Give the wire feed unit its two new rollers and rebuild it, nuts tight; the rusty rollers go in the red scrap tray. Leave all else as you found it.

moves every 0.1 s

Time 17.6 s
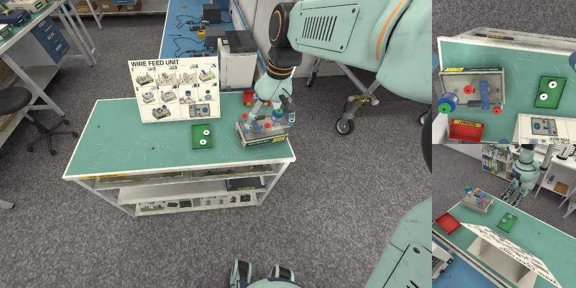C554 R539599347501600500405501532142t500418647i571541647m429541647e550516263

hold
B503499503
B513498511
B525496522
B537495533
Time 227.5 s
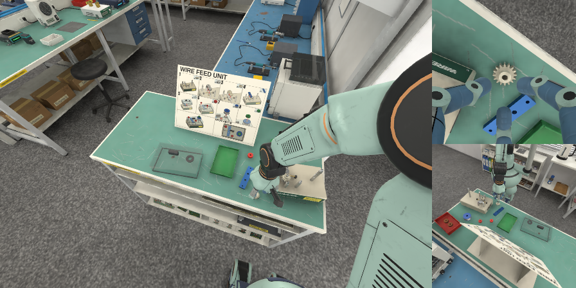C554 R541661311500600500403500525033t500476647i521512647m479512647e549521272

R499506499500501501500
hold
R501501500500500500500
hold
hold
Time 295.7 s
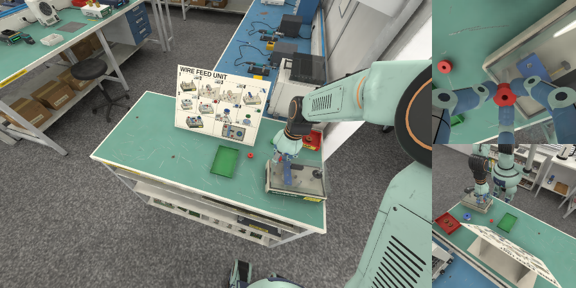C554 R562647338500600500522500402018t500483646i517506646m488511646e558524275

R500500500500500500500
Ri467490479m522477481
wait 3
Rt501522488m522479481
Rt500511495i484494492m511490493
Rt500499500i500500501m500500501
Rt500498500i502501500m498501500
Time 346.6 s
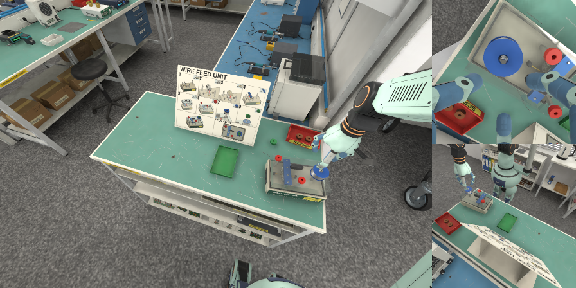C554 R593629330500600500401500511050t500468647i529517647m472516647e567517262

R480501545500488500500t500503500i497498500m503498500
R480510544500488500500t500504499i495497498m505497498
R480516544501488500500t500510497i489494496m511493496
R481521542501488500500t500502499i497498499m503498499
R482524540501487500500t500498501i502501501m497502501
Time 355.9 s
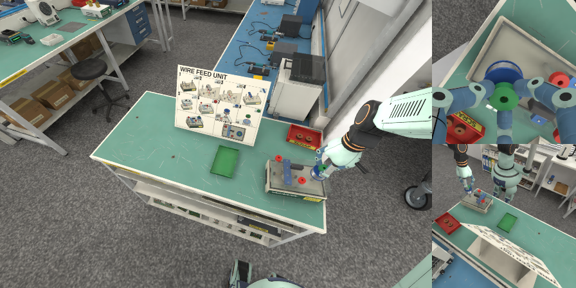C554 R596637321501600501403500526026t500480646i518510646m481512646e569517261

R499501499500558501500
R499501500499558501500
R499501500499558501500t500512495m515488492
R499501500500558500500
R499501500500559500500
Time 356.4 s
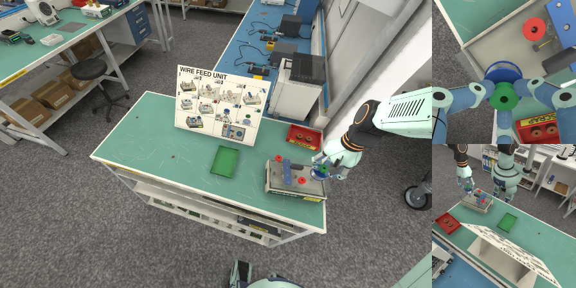C554 R596637321501600500479500598026t500480646i518510646m481511646e569517261

R499501501500559501500i484493493
R499501501500560501500
R500501501500559500500
R500501501500559500500
R500501501500559501500
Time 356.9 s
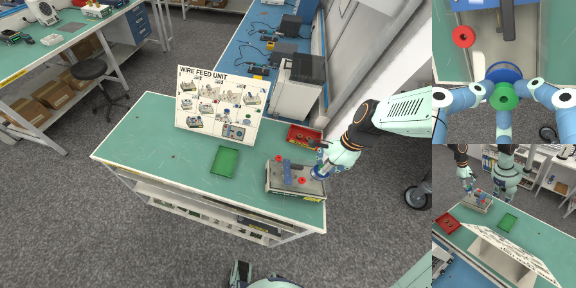C554 R596637321500600500580500561026t500480646i517510646m481511646e569517262

R501501501500558501500
R501501501500558500500
R501501501500558500500
R501501501500560500500
R501501500500559500500
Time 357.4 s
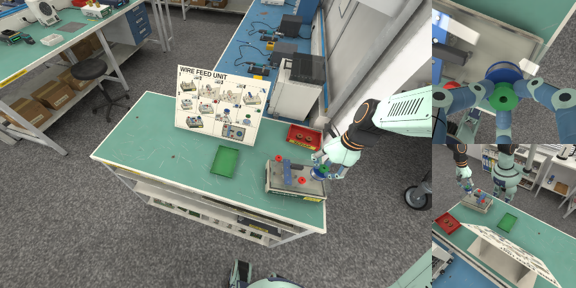C554 R596638322500600500589500455026t500480646i517510646m481511646e569517262

R501501500500558500500
R501501500500556500500
R501501500500552500500t500509496i489494495m512492494
R500500499500533500500t500503499i496498499m504497499
R499498499t500499500i501501500m499500500
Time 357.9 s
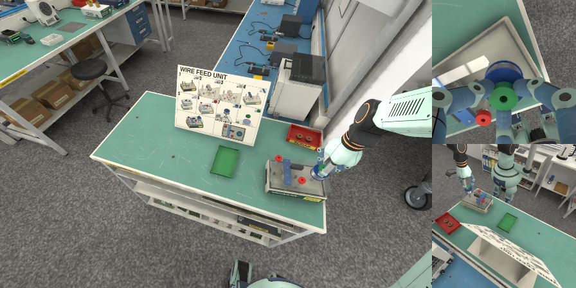C554 R596637321500600500527500404027t500479646i518510647m480511647e569517262

R499497499500481500500t500497500i502502500m497502500
R499497500501454500500t500496500i504503500m495502500
R500498500501442500500t500493500i507504500m494504500
R500499500500441499500i506503499m497502500
R500500500500442499500t500497500i504502500
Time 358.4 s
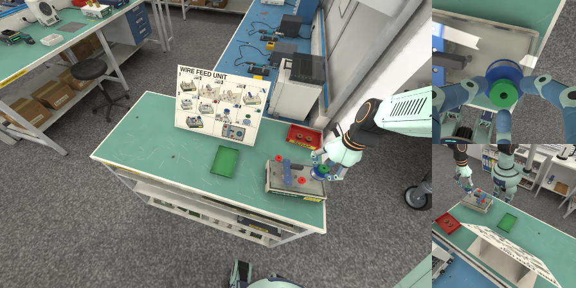C554 R596636321501600500592500460042t500471647i525515646m475514647e568517261

R500500500500441500500i501500500
R500500500500440500500
R500500500500441500500
R500500500500442500500
R500500500500441499500
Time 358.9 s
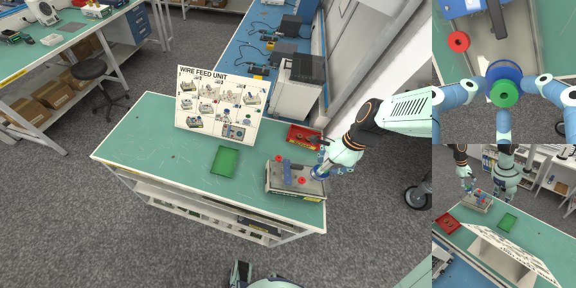C554 R596636321500600500576500565042t500471647i525514647m475514647e569517261

R500500500500441499500
R500500500500441500500
R500500500500441500500
R500500500500442499500
R500500500500441499500
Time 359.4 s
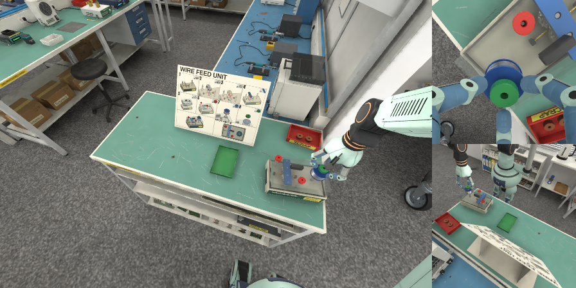C554 R596636321500600500474500596042t500471647i525514647m475514647e569517261

R500500500500441500500
R500500500500442500500
R500500500500441499500
R500500500500440499500
R500500500500442499500
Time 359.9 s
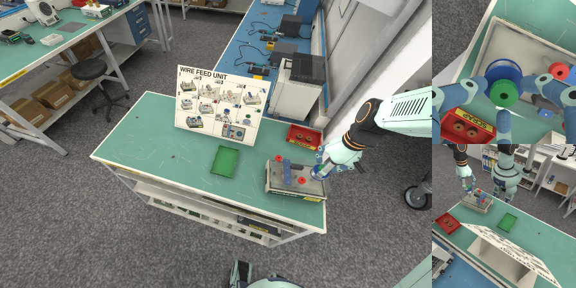C554 R596636321500600500402500519042t500471647i525514647m475514647e569517261

R500501500500442500500
R500501500500441500500t500505500i495497500m504498500
R500502500500440499500
R500502500500445499500t500505500m504498500
R500501500500467500500t500505500i495497500m504498500
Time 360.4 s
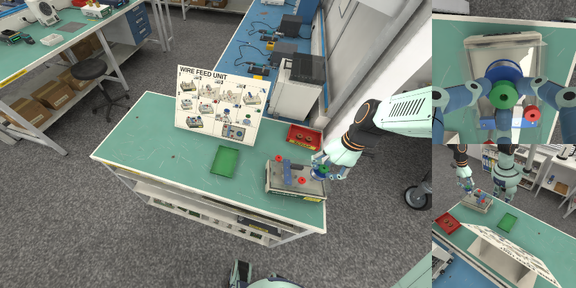C554 R596637321500600500434500425032t500476647i521512647m479512647e569517261

R500500500500488500500t500505500i495497500m504498500
R500500500500498500500t500502500m504498500
Ri498499499m501499499
Rt500506497i492495496m507496497
R500500500500504500500t500512495i486492492m513492493
R500500500500525500500t500514493i483490490m517491491
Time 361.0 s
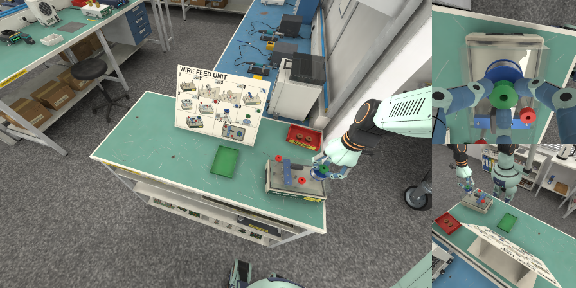C554 R596637321500600500436500423027t500479646i518511647m481511646e569517261

R500500500500547500500t500513494m516491492
R500500500500557500500t500511495i485492492m513492493
R500500500500559500500t500512495i483491492m514490493
R500500500500558501500
R500500500500560501500
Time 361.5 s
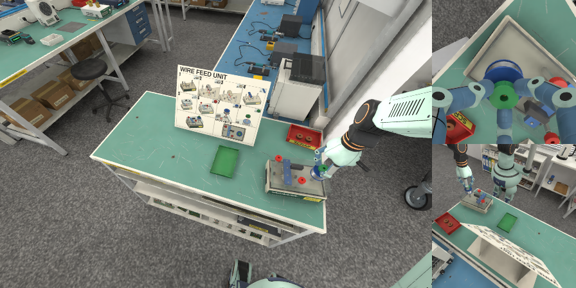C554 R596637321500600500401500513026t500479646i518510646m482511646e569517262

R500500500500560500500i483491491m514490492
R500500500500558500500
R500500500500559501500
R500500500500560501500
R500500500500559500500
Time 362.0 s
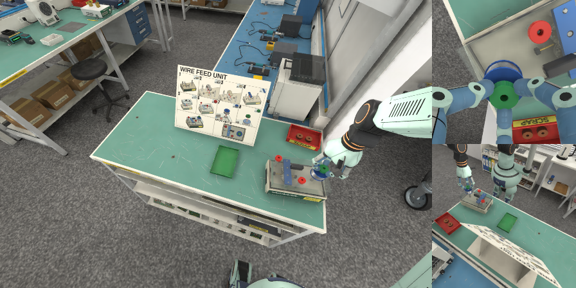C554 R596637321500600500469500595026t500479646i518510646m482511646e569517262

R500500500500559500500
R500500500500559500500
R501500500500558501500
R501500500500559501500
R500500500500560500500
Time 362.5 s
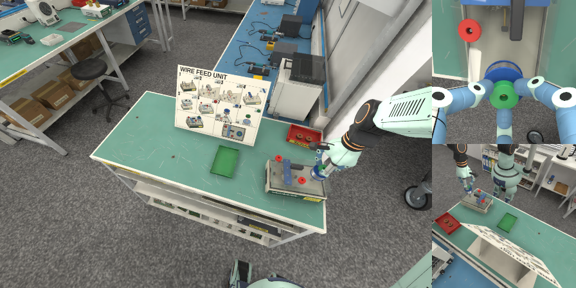C554 R596637321500600500572500570026t500479646i518510646m482511646e569517262

R500500500500559500500
R500499500500559500500
R500500500500559500500
R500500500500559500500
R500499500500558500500
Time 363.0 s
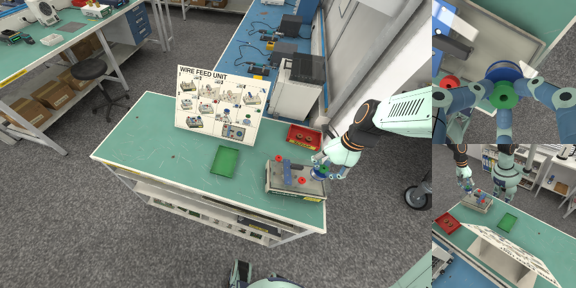C554 R596638321500600500594500466026t500479646i518510646m482511646e569517262

R500500500500559500500i482492491m513489493
R500500500500556500500
R500500500500551500500t500510496i487494494m510492495
R500499500500533500500t500503498i496497498m504498498
R500499500500511500500t500499500i501500500m500501500
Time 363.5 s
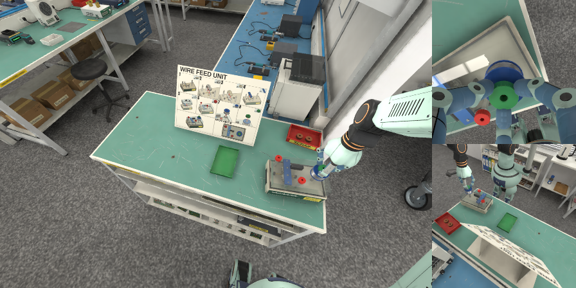C554 R596637321500600500529500404026t500479646i518510646m481511646e569517262

R500498500500481500500t500497500i503501500m498502500
R500497500500454500500t500495500i504502500m496502500
R500498500500443500500t500493500i507503500m494504500
R500500500500441500500t500495500i505503500m495502500
R500500500500440500500m497501500
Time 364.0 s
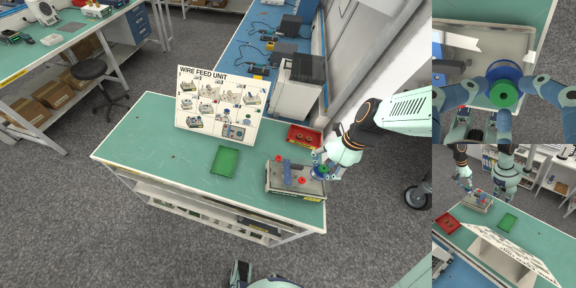C554 R596637321500600500587500451041t500471646i525513647m476514646e569517261

R500500500500441500500
R500500500500441500500
R500500500500442500500
R500500500500442500500
R500500500500441500500
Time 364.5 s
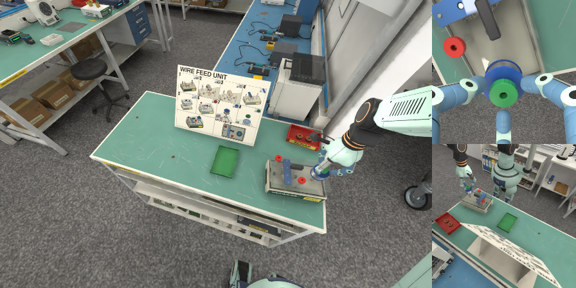C554 R596637321500600500583500556042t500471646i526514647m475514646e569517261

R500500500500441500500
R500500500500442500500
R500500500500441500500
R500500500500442500500
R500500500501441499500
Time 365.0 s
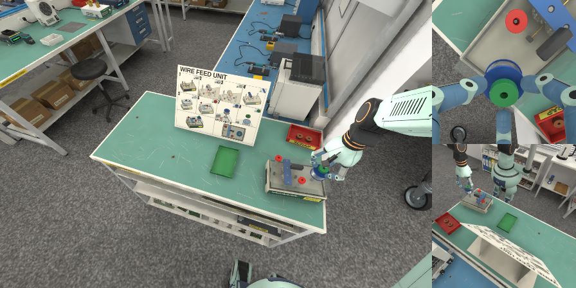C554 R596637321500600500485500599042t500471646i526514647m475514646e569517261

R500500500501441499500
R500500500500441500500
R500500500499441500500
R500500500500442499500
R500500500500441499500
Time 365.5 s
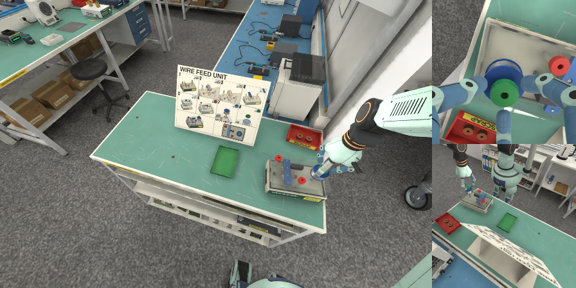C554 R596637321500600500405500530042t500471646i526514647m475514646e569517261

R500501500500441500500
R500502500500442500500t500504500i495498500m504498500
R500502500500441499500
R499501500500445499500t500504500i495498500
R500501500500466500500t500504500i495497500m504498500
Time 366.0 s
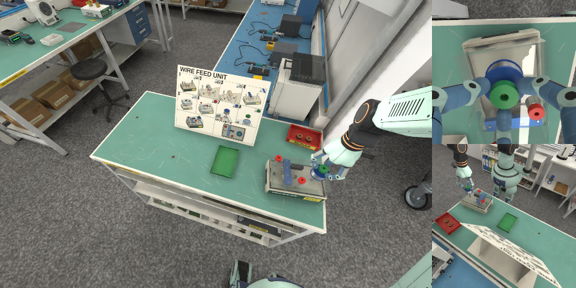C554 R596637321501600500430500429034t500475646i521513647m478513646e569517262

Rt500504500i496497500m504498500
Rt500504500i496497500
R500500500500500500500t500504500i500500499m500501500
Rt500502499i495497498m504498499
R500500500500504500500t500507497i489493495m510494496
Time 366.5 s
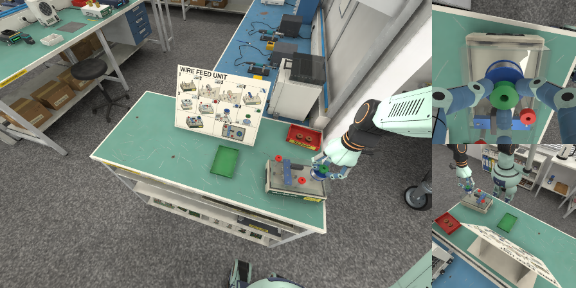C554 R596638321500600500437500422029t500478647i519512647m480512647e569517262

R500500500500525500500t500511495i483489492m516490492
R500500500500547500500t500512494i483490491m516490491
R500500500500557500500m515491492
R500499500500558500500
R500499500500558500500i483492491
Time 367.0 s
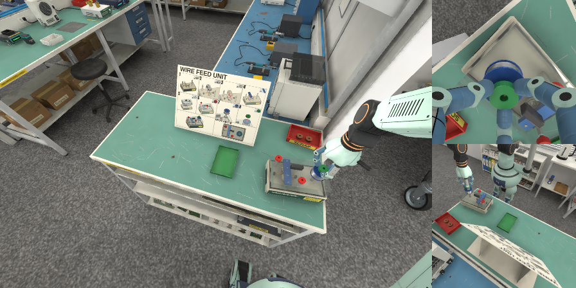C554 R596638321500600500400500503026t500479646i518510646m482511646e569517262

R500500500500559500500t500511495m514490492
R500499500500559501500
R500499500501558501500
R500499500500558500500
R500499500500558500500
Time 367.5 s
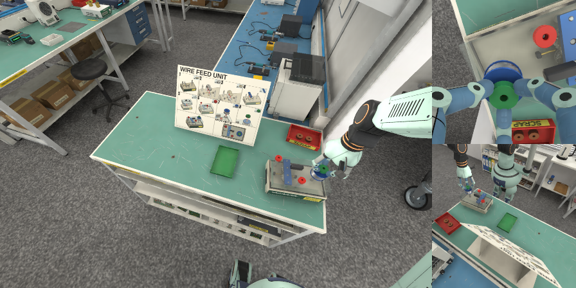C554 R596638321500600500458500591026t500479646i518510646m482511646e569517262

R501500500500558500500
R501499500500560501500
R500499500500559501500
R500499500500558500500
R500499500500559500500
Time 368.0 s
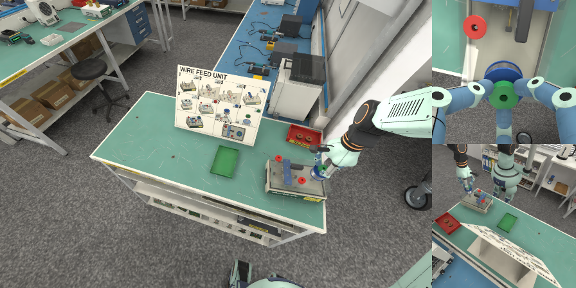C554 R596638321500600500564500577026t500479646i518510646m482511646e569517262

R500499500500558500500
R500499500500559500500
R500499499500558501500
R500499499500559501500
R500499500500559500500i482493491
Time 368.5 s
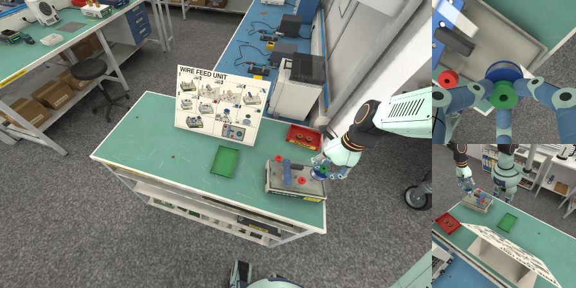C554 R596638321500600500597500477026t500479646i518510646m482510646e569517262

R500499500500559500500
R500499500500559500500
R500500500500556500500
R500499500500550500500t500509496i487494494m511493494
R500499500500533500500t500503499i496498498m504497498
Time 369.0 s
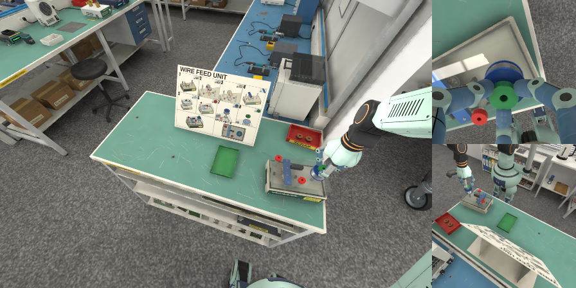C554 R596638321500600500532500405026t500479646i517510646m481511646e569517262

R500499500500511500500t500499500i501500500m499500500
R500498500500480500500t500497500i503501500m498501500
R500497500500454500500t500495500i504502500m496502500
R500498500500443500500t500493500i507503500m495504500
R500499499500442500500t500495500i505503500
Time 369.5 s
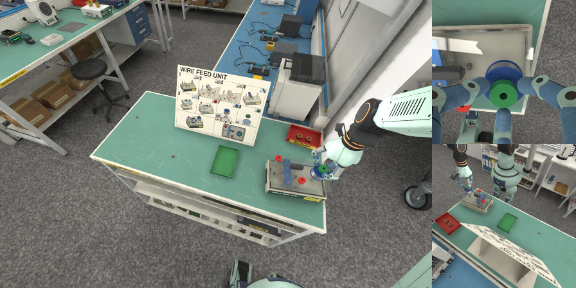C554 R596637321500600500581500441039t500472646i523513647m476513646e569517262

R500500499500442500500m498502500
R500500500500440500500
R500500500500441500500
R500500500500441500500
R500500500500442500500
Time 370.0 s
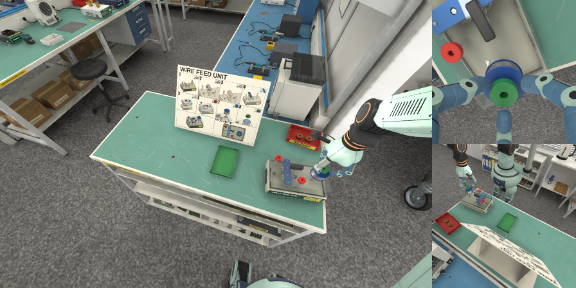C554 R596637321500600500588500547042t500471646i525515647m475515646e569517261

R500500500500441500500
R500500500501441500500
R500500500501441499500
R500500500500441499500
R499500500500441500500
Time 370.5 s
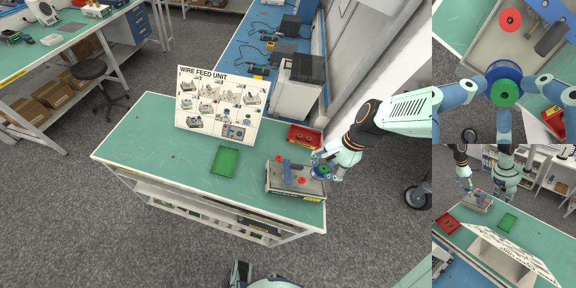C554 R596637321500600500496500600042t500471646i525515647m475515646e569517261

R500500500500442500500
R500500500500442499500
R500500500500442499500
R500500500500441499500
R500500500500441500500
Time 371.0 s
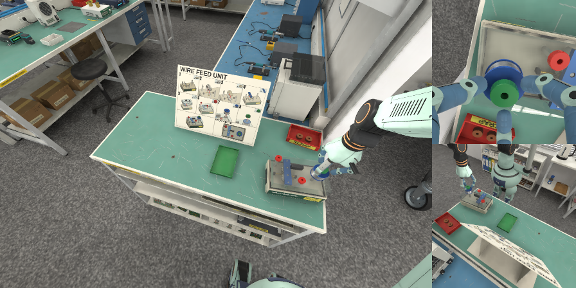C554 R596637321500600500409500541042t500471646i525515647m475515646e569517261

R500500500500441500500
R500501500500441499500
R500502500500441499500t500504500i496497500m504498500
R500502500500441500500
R500501500500446500500i496498500
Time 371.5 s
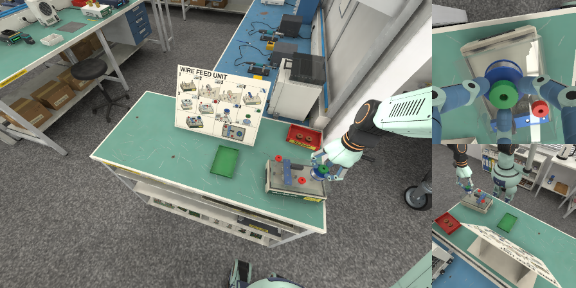C554 R596638321500600500423500436035t500474646i522512647m478513646e569517262

R500501500500465500500t500504501i495498500m504498500
Ri496498500m504498500
Rt500504500i496498500m504498500
Rt500503500i500499500m499500500
R500500500500504500500t500505498i494496497m506496497
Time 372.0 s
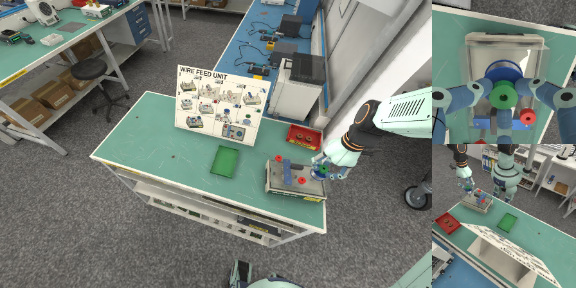C554 R596638321500600500437500423030t500477647i519511647m480512647e569517262

R500500500500524500500t500510496i487493494m512493494
R500500500500547500500t500513494i483490491m517490492
R500500500500557500500i483492491m515490492
R500500500500559500500
R500499500500558500500
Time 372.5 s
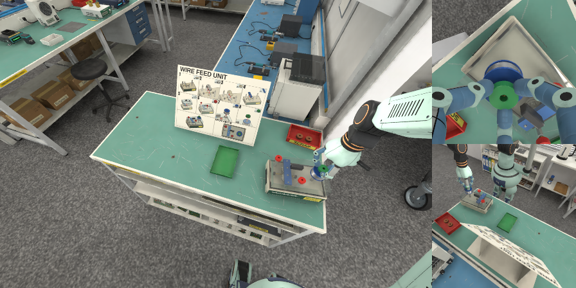C554 R596638321500600500400500503026t500479646i518510646m482511646e569517262

R500499500500559500500
R500500500500559501500
R501500500500559501500
R501499500500558500500
R500499500500559500500
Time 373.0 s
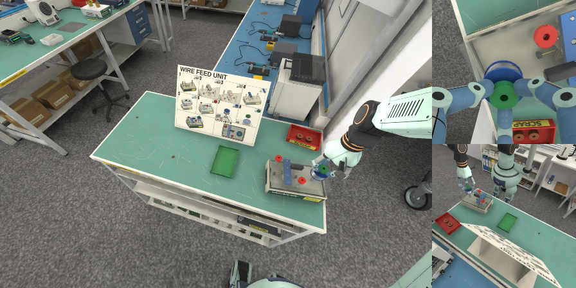C554 R596638321501600500459500591026t500479646i518510646m482512646e569517262

R500499500500559501500
R500499500500559501500
R500500500500559500500
R500499500500559500500
R500499500500559501500
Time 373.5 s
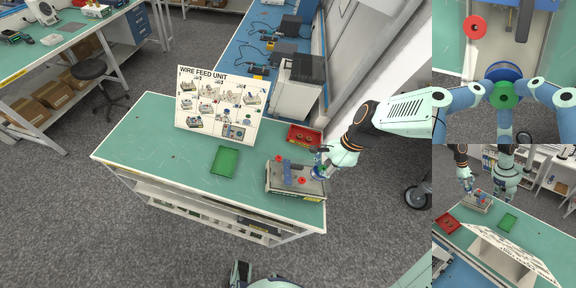C554 R596638321500600500564500577026t500479646i518510646m482511646e569517262

R501500500500558501500
R500499500500559500500i483493492m514489493
R500499500500559500500
R500500500500559500500
R500500499500560500500
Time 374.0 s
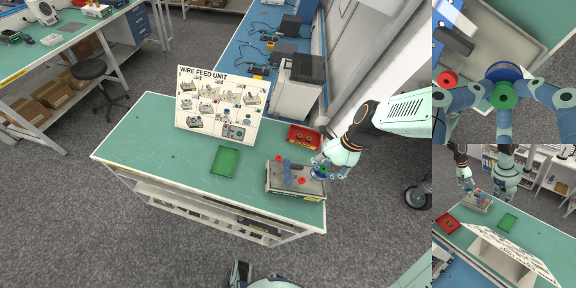C554 R596638321500600500597500476026t500479646i518510646m482511646e569517262

R500499499500560500500
R500499500500558500500
R500500500500556500500
R500500500501550500500t500509496i487495494m511492494
R500499500501534500500t500503499i496498498m504497498
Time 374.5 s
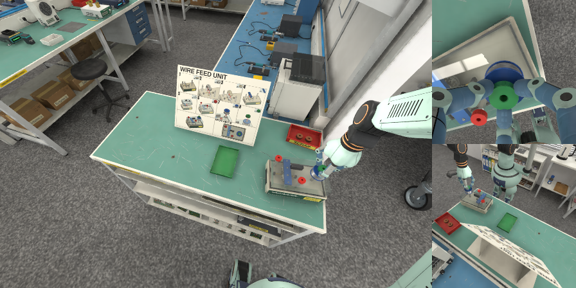C554 R596638321500600500532500405026t500479646i518510646m482511646e569517262

R500499500500512500500t500499500i501500500m499500500
R500498500500480500500t500497500i503502500m497501500
R500497500500454500500t500495500i504503500m496502500
R500498500500444500500t500493500i506503500m495504500
R500500500500442500500t500495500m496503500
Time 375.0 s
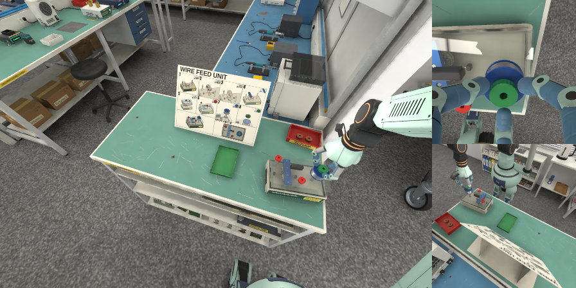C554 R596637321500600500581500442039t500472647i523513646m477514646e569517262

R500500500500440500500
R500500500500442499500
R500500500500441499500
R500500500500441500500
R500500500500440500500
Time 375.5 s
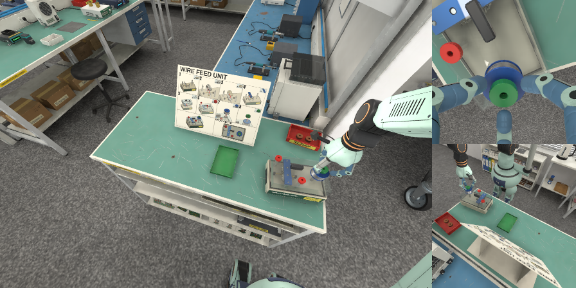C554 R596637321500600500588500548043t500471646i525514647m475515646e569517261

R500500500500442500500
R500500500500442500500
R500500500500441500500
R500500500500441499500
R500500500500441499500
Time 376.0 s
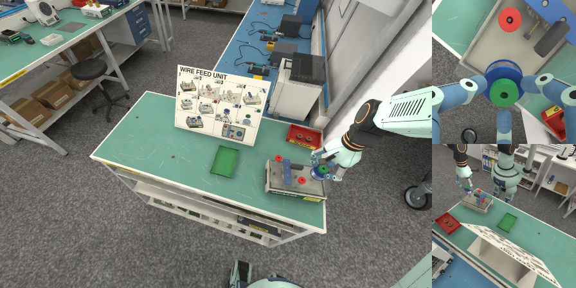C554 R596637321500600500496500600043t500471646i525514647m475515646e569517261

R500500500500442500500
R500500500500442500500
R500500500500442499500
R500500500500441499500
R500500500500441500500
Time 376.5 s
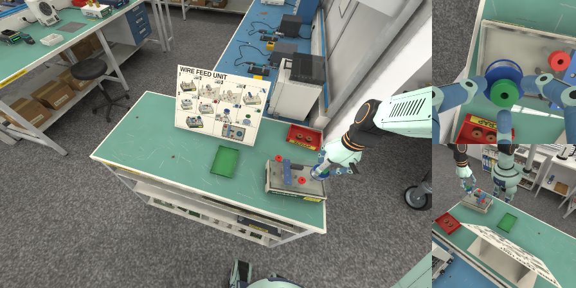C554 R596637321500600500408500540043t500471646i525514647m475515646e569517261

R500500500500441500500
R500501500500441499500
R499502500500442499500t500505500i496498500m504497500
R499502500500441500500
R500501500500445500500i496498500
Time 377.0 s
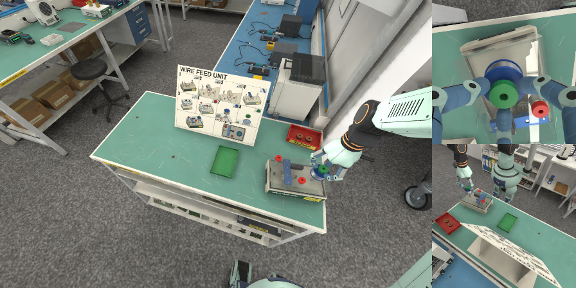C554 R596638321500600500423500436035t500475646i523513647m478513646e569517262

R501501500500466500500t500505500i496498500m504498500
R500500500500488500500i496498500m504498500
Rt500504500i496498500m504498500
Rt500499500i496497500m501500500
R500500500500504500500t500506498i493496497m507496497
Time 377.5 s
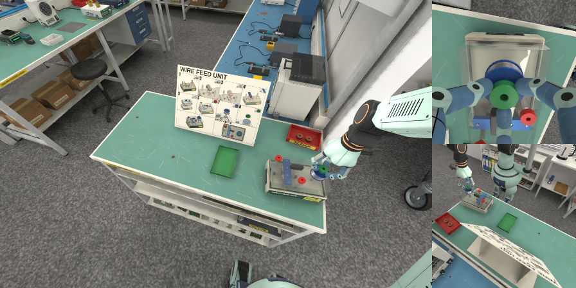C554 R596638321500600500437500422030t500477647i519511647m480511647e569517262

R500500500500523500500t500514494i484490491m516491491
R500500500500543500500t500521489i476486484m525486484
R500500500500552500500t500521489i474487484m525485484
R500500500500554500500t500522488i472486482m526483483
R500499500500553500500
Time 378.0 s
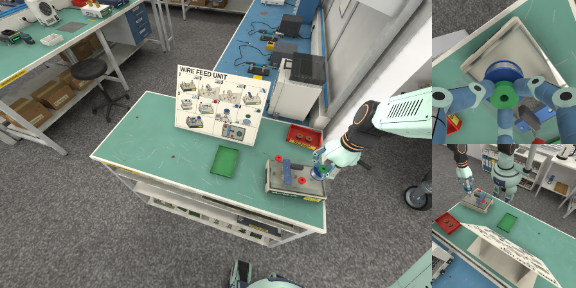C554 R596638321500600500400500495025t500480646i518509646m483511646e569517262

R500499500500554500500m525482483
R500499500500554500500
R500499500500554500500
R500499500500554501500
R500499500500554501500
